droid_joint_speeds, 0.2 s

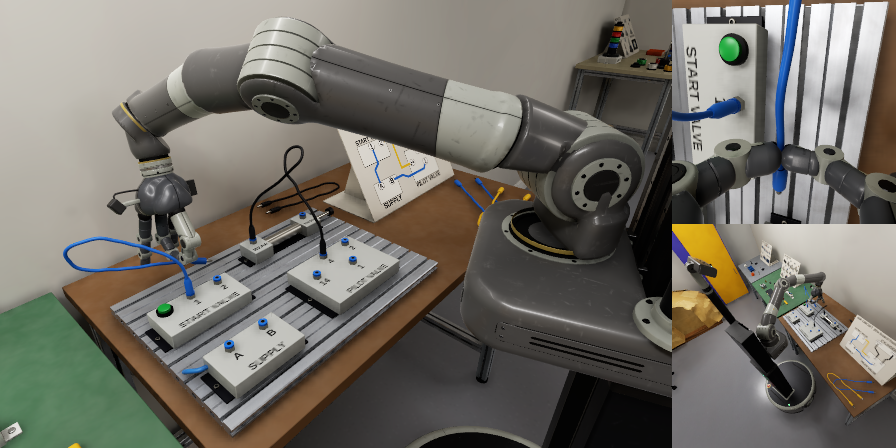R joints -24 69 -48 62 21 102 -34, 702 73 92, -25 18 -95, 90 -31 -29, 0, tips 0 -14 159, 30 106 172, 0 7 161, -30 106 171. Torso joints 779. Base. Camera 137 617 590, 34 -80 -50, -92 -39 -1

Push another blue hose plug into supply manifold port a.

[0.00, -0.05, 0.00, 0.00, -0.05, 0.05, -0.01, 1.00, 0.000, 0.000, 0.000, 0.000, -0.008, 0.002, 0.000, 0.000, 0.000, 0.000, 0.003, -0.002, 0.000, 0.000, 0.000, 0.00]
